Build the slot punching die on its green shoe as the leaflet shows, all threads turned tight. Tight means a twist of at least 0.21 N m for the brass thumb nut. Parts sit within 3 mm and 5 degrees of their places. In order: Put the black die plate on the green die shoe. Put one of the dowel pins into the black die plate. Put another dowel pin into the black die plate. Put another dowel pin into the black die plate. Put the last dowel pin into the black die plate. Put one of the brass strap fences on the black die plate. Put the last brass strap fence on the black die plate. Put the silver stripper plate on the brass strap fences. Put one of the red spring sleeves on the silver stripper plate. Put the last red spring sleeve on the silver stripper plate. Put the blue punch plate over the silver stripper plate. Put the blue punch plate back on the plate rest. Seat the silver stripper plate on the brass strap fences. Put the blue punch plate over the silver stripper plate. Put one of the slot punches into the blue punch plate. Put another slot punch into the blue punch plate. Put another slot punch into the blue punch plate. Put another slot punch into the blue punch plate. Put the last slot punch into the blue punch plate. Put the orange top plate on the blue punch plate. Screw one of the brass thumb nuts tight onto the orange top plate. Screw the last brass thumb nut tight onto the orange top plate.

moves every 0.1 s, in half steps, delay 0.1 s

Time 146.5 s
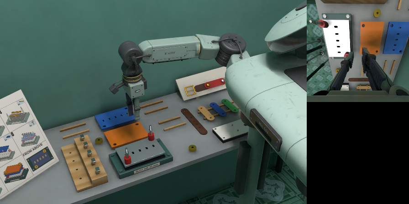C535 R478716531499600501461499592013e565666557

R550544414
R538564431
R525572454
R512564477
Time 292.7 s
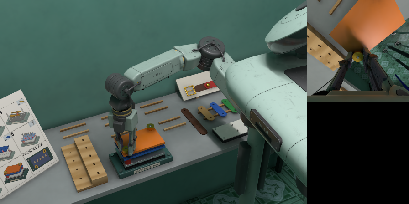C535 R468725500500600500594500465028e543665549

hold
R500500500500500500500
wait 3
R500500500500500500510
hold
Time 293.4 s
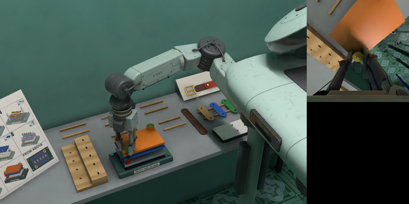C535 R468725500500600500594500465028e544665549

hold
hold
hold
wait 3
R497480499500502500500
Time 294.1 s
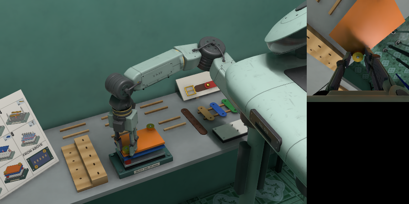C535 R468725500500600500594500465038e544665549

R497458497
R503434491500502500500
R509422482
R514422470
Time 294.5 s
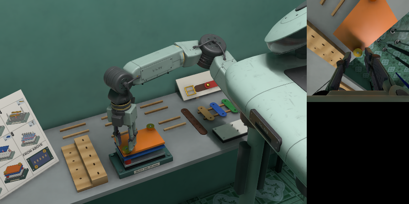C535 R468714498500600500593500464038e544659547

R515434462
R514456464
R509482476
R505498490
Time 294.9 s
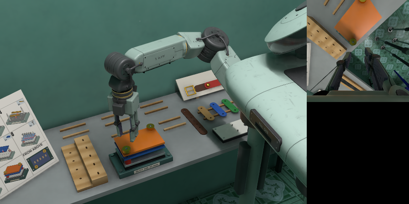C535 R471702491500600500593500464038e544653543

hold
hold
hold
hold
